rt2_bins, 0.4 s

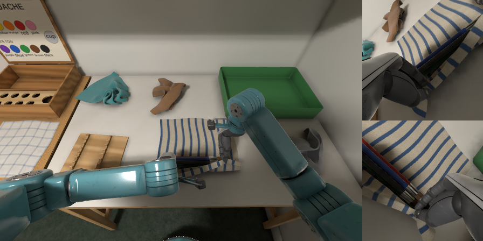R 398 -145 64, -62 -1 -79, 79 1 -62, 0, tips 15 45 122, 19 55 125, 4 52 124. L 346 34 34, -15 -1 -99, -98 -11 15, 0, tips 15 -45 122, 20 -57 125, 4 -54 124. Base. Head 0 52. Camera 137 0 596, 62 0 -78, 0 -100 0

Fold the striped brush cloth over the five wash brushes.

0 128 128 128 128 128 128 255 128 128 128 128 128 128 128 128 128 135 132 138 126 152 121 255 128 128 128 128 128 128 128 128 128 128 128 128 128 128
